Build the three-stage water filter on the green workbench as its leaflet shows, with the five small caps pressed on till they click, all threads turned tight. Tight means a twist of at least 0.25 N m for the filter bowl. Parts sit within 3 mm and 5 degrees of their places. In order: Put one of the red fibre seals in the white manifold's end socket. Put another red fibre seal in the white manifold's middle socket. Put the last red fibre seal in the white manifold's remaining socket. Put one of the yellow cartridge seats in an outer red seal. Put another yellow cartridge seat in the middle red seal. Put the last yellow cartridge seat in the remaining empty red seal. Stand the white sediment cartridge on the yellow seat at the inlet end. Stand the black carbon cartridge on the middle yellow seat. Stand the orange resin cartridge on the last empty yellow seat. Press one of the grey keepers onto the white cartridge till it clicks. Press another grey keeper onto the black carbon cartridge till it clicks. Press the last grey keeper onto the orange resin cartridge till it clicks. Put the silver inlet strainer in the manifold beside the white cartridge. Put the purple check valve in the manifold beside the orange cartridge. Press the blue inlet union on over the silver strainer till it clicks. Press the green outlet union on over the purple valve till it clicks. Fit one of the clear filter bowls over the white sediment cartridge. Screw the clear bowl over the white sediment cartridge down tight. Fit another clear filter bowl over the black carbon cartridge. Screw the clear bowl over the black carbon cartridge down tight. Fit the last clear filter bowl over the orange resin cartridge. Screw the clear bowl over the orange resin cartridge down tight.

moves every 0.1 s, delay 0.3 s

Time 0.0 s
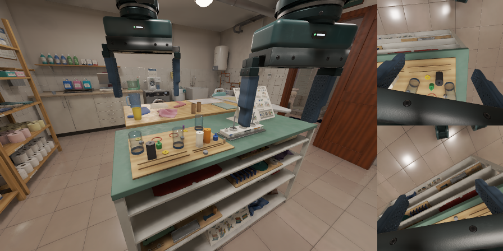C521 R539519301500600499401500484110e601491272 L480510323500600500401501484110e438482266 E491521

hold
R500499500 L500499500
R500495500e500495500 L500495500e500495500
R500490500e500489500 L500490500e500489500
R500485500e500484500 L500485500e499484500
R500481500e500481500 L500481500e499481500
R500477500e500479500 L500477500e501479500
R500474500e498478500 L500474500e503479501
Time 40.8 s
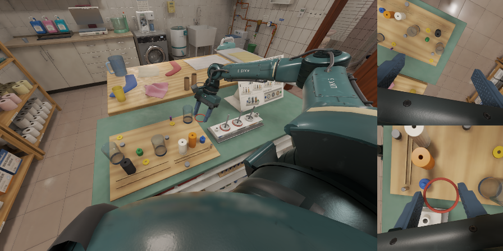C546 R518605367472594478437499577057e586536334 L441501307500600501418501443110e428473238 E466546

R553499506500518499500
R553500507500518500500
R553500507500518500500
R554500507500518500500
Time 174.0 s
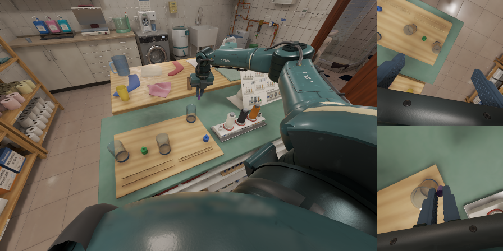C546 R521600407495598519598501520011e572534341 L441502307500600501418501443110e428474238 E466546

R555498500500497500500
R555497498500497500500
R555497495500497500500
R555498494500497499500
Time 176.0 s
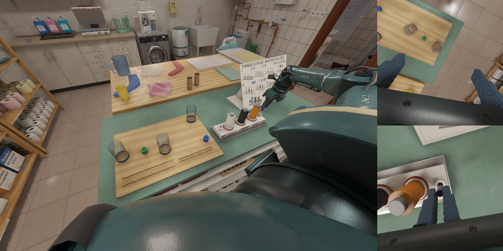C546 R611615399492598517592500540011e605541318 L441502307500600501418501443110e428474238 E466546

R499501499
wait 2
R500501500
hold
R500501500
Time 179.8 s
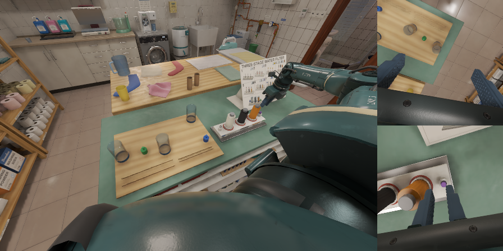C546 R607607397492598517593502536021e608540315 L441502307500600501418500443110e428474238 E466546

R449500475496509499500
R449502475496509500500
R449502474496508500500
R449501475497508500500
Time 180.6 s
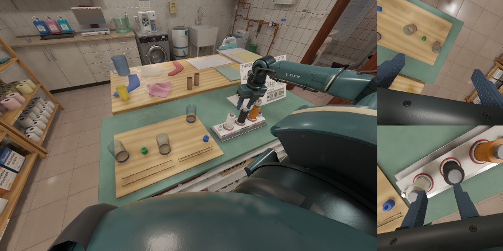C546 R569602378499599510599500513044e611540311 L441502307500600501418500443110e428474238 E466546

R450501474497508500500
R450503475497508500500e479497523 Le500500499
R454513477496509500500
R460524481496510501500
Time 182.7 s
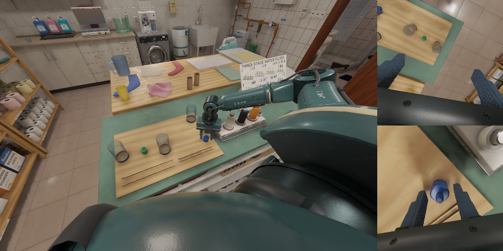C546 R526635358500600499599500484044e588546333 L441502307500600501418500443110e428474238 E466546

R501500500500499500475
hold
hold
hold
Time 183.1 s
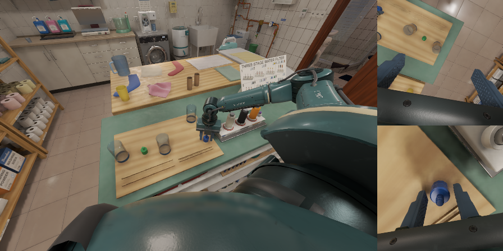C546 R526636358500600500599500484044e587546333 L441502307500600501418500443110e428474238 E466546

hold
hold
hold
hold
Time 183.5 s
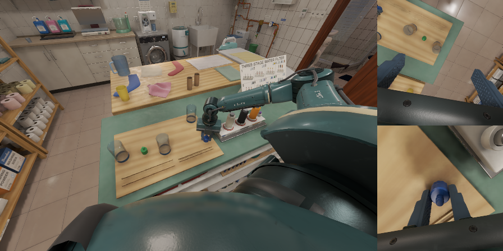C546 R526636358500600500599500485029e587546333 L441502307500600501418501443110e428474238 E466546

R500492500
R501483501500501500500
R504471504500503500500
R509463507500506499500
R514464509500511500500
R518472511499515500500
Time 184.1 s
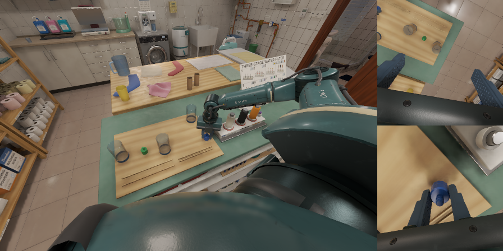C546 R527629358500600500599500483029e590544332 L441502307500600501418501443110e428474238 E466546

R521479513499517500500
R522484515499518500500
R523489515500517500500
R523493515500515500500
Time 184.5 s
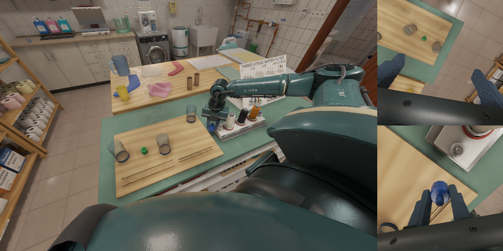C546 R533617362500600499594500467029e595542328 L441502307500600501418501443110e428474238 E466546

R519495513500512500500
R513497509500509500500
R507499505500505499500
hold
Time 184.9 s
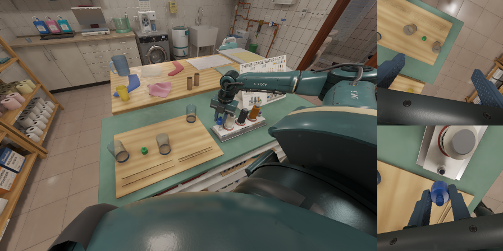C546 R543613368499600499584500445029e599541324 L441502307500600501418501443110e428474238 E466546

hold
hold
R499509499502499496500
R499518499504499491500
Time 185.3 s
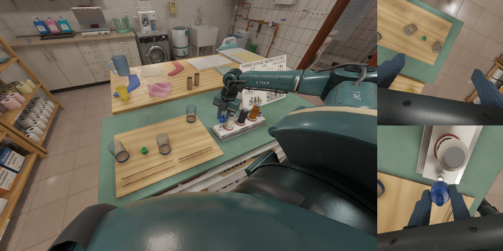C546 R546612370500600499580499440029e600541323 L441502307500600501418501443110e428474238 E466546

R499522499505500490500
R499521500504500491500
R499516499502500495500
R500510500
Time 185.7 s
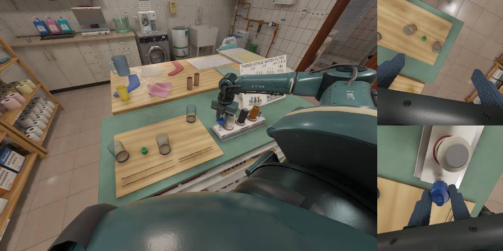C546 R545617370508600502580495441029e598541325 L441502307500600501418501443110e428474238 E466546

R501505500
R503502500
R503501501
R501501503500500502500
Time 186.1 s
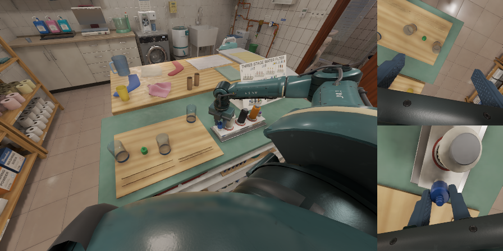C546 R545623370515599505580491440029e595543328 L441502307500600501418500443110e428474238 E466546

R501501502499500503500
R502502501498500505500
R502503500497500508500
R501504501496500509500
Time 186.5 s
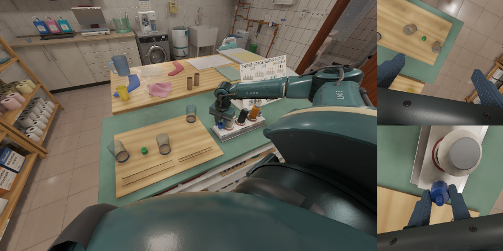C546 R546624370513599505580493440029e595543328 L441502307500600501418501443110e428474238 E466546

R501503501497501506500
hold
R501503500500500500500
hold
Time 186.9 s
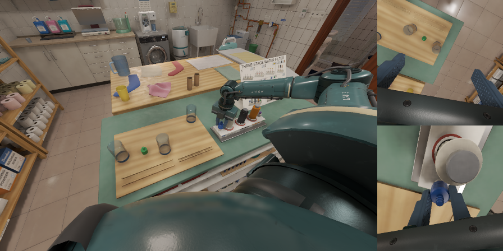C546 R546624370501600500580499440029e598543326 L441502307500600501418501443110e428474238 E466546

hold
R500504500
hold
R501504500
R500504500
hold
R501504501
hold
R502504500
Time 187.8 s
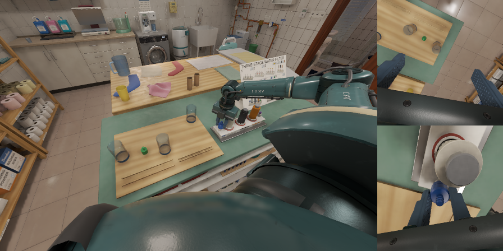C546 R546624370500600499580499440029e598543325 L441502307500600501418501443110e428474238 E466546

R501503499
hold
R500504500
hold
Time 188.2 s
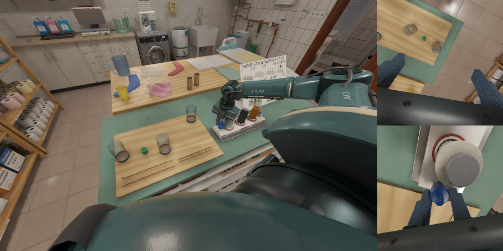C546 R546624370500600499580500440029e598543325 L441502307500600501418501443110e428474238 E466546

hold
R501504499
hold
R500504498
R500504497
R499504497499500500500
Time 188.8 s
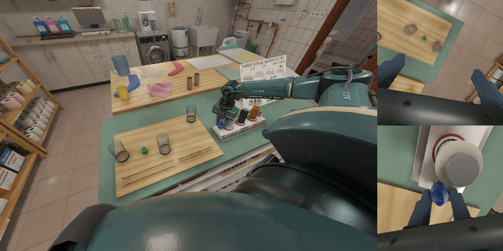C546 R546624370500600500580500440029e598543325 L441502307500600501418501443110e428474238 E466546

R499503499
hold
R500502500500500500500
R500504500
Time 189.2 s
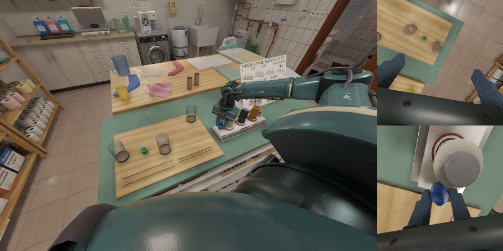C546 R546625370500600500580500440029e598543325 L441502307500600501418500443110e428474238 E466546

R500505500501500500500
R500506500
R500506500501500500500
R500508500
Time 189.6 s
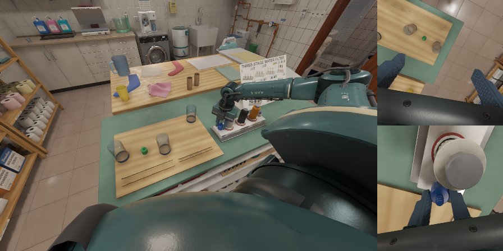C546 R546626370500600500580500440029e598543325 L441502307500600501418501443110e428474238 E466546

R501509500
R501509500500500500500
R501508500501500499500
hold
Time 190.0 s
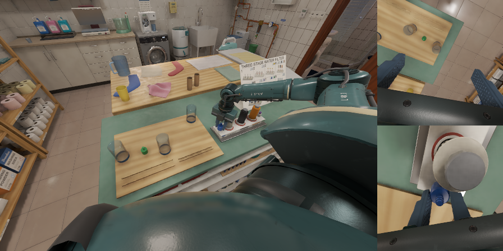C546 R546627371501600501580500440029e598544326 L441502307500600501418501443110e428474239 E466546

R502508500500499499500
hold
R500501501500500500500
hold
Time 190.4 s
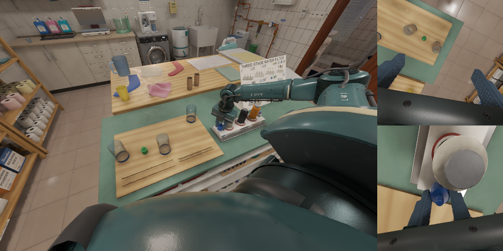C546 R546627371501600503580500440029e598544326 L441502307500600501418501443110e428474239 E466546

hold
hold
hold
hold
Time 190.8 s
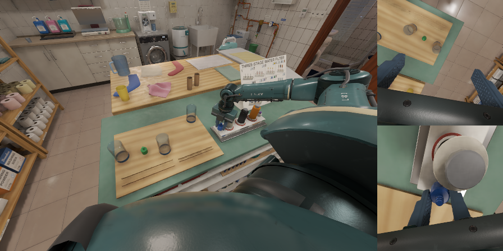C546 R546627370501600502580500440029e598544325 L441502307500600501418500443110e428474238 E466546

R500499501
R500498501
hold
hold
R500500500
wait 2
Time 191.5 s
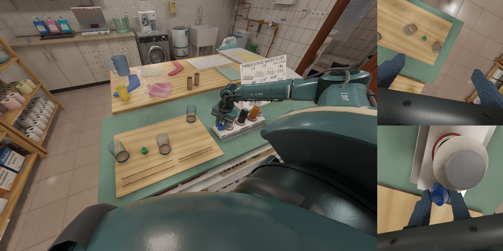C546 R546627370501600503580500440029e598544325 L441502307500600501418501443110e428474238 E466546

hold
R500500500500500500510
R500500500500500500509
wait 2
R500499500
R500492500
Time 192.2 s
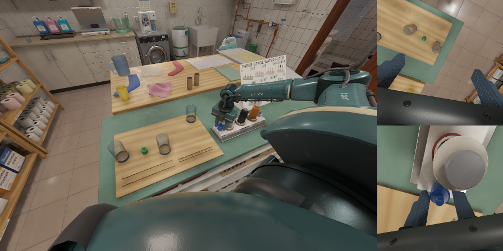C546 R546627370502600502580500440039e598544325 L441502307500600501418500443110e428474238 E466546

R499483500
R495471499500498500500
R489462498500497500500
R479460494499493500500
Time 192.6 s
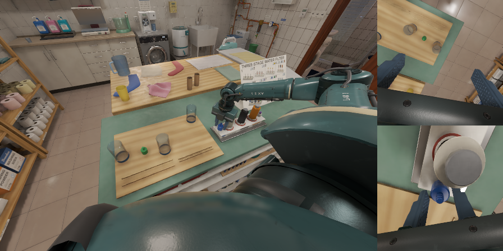C546 R546625370502600502580500440038e598543325 L441502307500600501418500443110e428474238 E466546

R470464491499488500500
R462472488499485500500
R457480487500484500500
R453488485500484500500
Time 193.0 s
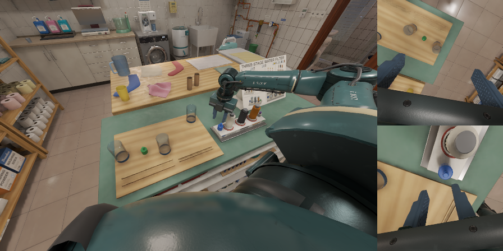C546 R539609368501600502585500447038e599541325 L441502307500600501418500443110e428474238 E466546

R452494485499485500506e469497522
R454498486499487500500e467497520
R457500487499488500500e469499517
R466500489500490501500e473500513
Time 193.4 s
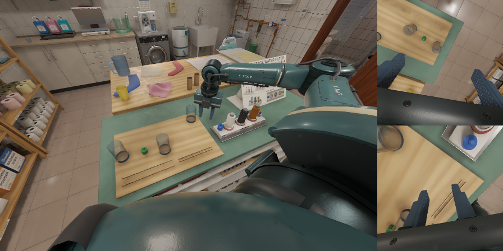C546 R521601363501600502595500468038e590541332 L441502307500600501418500443110e428474238 E466546

R475500492500493501500
R486500496
R495500498500499500500
hold
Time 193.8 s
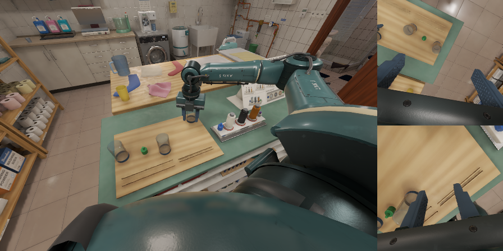C546 R504601358500600502599500484044e577540339 L441502307500600501418501443110e428473238 E466546

hold
hold
B500501509
B501504525
B502507542
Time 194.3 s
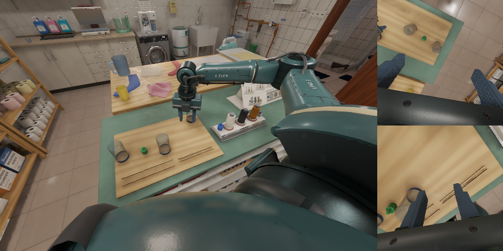C546 R502601357500600501599500486044e574540340 L441502307500600501418500443110e428474238 E466546

B502509551
R499500500 B501509549
B501507535
B500503516
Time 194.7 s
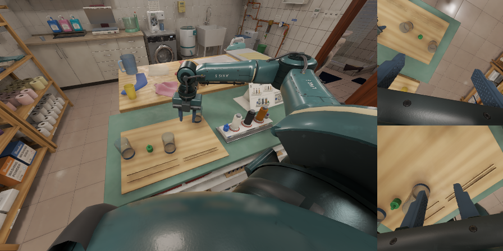C546 R501601357500600501599500486044e573540340 L441502307500600500418500443110e427474238 E466546

hold
hold
hold
hold
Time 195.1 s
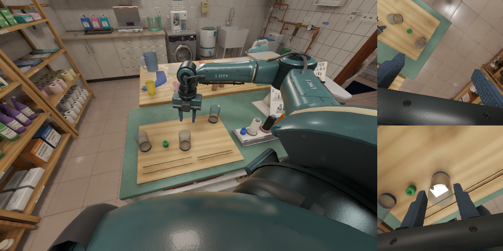C546 R502601357500600501599500486044e574540340 L441502307500600501418501443110e428474238 E466546

hold
hold
hold
R489503496500497500500
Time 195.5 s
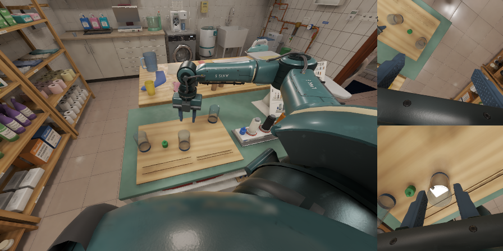C546 R502601357500600501599500486044e574540340 L441502307500600501418501443110e428474238 E466546

R476507492500493500500
R465512489500490500500
R459516488499488500500
R458522486499486500500
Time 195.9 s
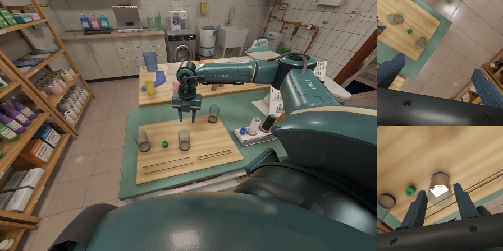C546 R498602356500600501599500489044e569540342 L441502307500600501418500443110e428474238 E466546

R460526487500486500500
R468531489500488500500
R476533492500491500500
R487529496500495501500
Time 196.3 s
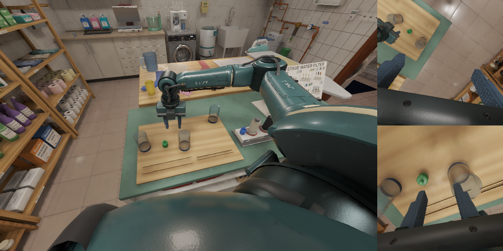C546 R482610351500600500600500508044e552545345 L441502307500600501418500443110e428474238 E466546

R494521498500498501500
R499511500e496501500
R500504500e500499500
Re500499500
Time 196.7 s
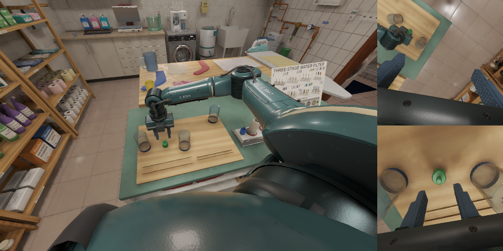C546 R473621348500600500598500519044e545550345 L441502307500600501418500443110e428474238 E466546

hold
hold
R501509502
R501519504
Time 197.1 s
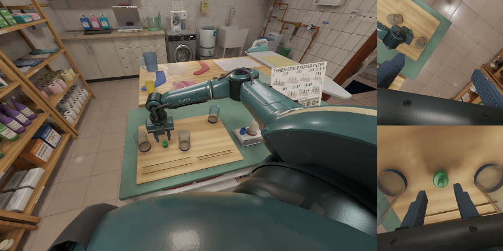C546 R473625348500600500598500519044e544551345 L441502307500600501418500443110e428474238 E466546

R501524504
R500522502500499500500
R500516501
R500510500
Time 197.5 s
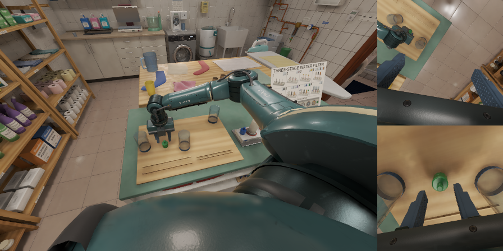C546 R473629349500600500598500519044e544553345 L441502307500600501418500443110e428474238 E466546

R500505500
hold
hold
R500500500500500500474
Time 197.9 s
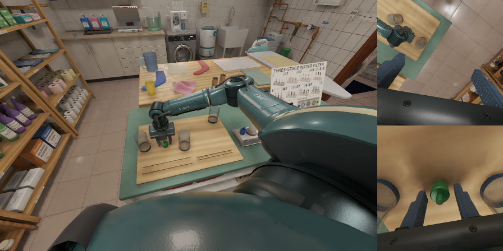C546 R473636350500600500598500520044e542556344 L441502307500600501418501443110e428474238 E466546

hold
hold
hold
hold
